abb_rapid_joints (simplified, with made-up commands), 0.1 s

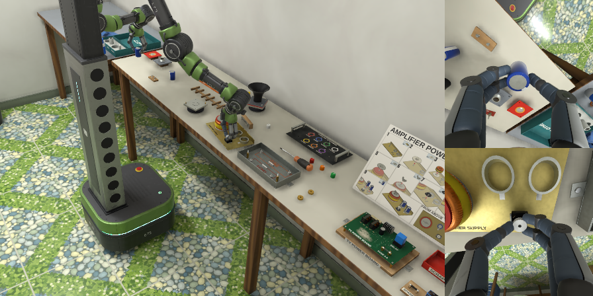R joints 60 20 45 21 -99 32, 311 -547 38, -1 0 -100, -8 -100 0, 11, tips 0 -15 144, 12 14 146, -12 11 146. L joints 13 -16 107 -38 -106 -72, 308 340 155, 0 0 -100, -59 81 0, 26, tips 0 22 145, 12 -21 146, -12 -21 146. Torso joints 839. Base. Camera -698 -1788 1101, 51 64 -58, 80 -60 4
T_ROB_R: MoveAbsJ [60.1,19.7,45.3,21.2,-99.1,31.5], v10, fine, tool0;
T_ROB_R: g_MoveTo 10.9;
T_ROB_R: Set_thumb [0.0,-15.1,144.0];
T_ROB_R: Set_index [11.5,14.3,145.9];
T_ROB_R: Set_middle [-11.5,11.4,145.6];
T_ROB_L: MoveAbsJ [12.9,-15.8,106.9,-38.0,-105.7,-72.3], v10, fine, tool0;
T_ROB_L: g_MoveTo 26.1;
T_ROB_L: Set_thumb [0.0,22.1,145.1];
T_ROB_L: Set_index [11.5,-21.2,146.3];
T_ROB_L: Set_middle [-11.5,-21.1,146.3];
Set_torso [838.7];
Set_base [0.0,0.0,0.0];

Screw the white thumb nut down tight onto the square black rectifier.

T_ROB_R: MoveAbsJ [63.9,13.0,55.1,36.6,-86.8,59.5], v800, fine, tool0;
T_ROB_R: g_MoveTo 0.4;
T_ROB_R: Set_thumb [0.0,11.7,129.3];
T_ROB_R: Set_index [11.5,-7.4,136.0];
T_ROB_R: Set_middle [-11.5,-7.2,136.8];
T_ROB_L: g_MoveTo 11.4;
T_ROB_L: Set_thumb [0.0,7.8,140.7];
T_ROB_L: Set_index [11.5,-9.2,142.3];
T_ROB_L: Set_middle [-11.5,-9.1,142.3];
Set_base [0.1,-0.1,0.0];
